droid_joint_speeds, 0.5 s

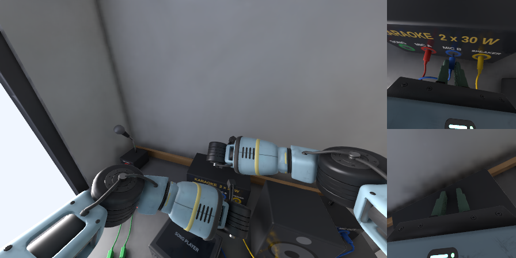R joints 114 17 -106 77 -132 81 104, 679 -167 921, 58 -40 -71, -56 -83 0, 24. L joints 107 -10 -114 80 -138 74 84, 526 -118 827, 67 -1 -74, -31 -91 -27, 14. Torso joints 426. Base. Camera 189 2 1364, 88 0 -47, 0 -100 0

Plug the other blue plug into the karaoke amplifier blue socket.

[-0.01, 0.00, 0.00, 0.00, -0.01, 0.00, 0.00, 0.78, -0.01, -0.01, 0.01, -0.06, 0.01, -0.03, -0.03, 1.00, 0.000, 0.000, 0.000, 0.000]
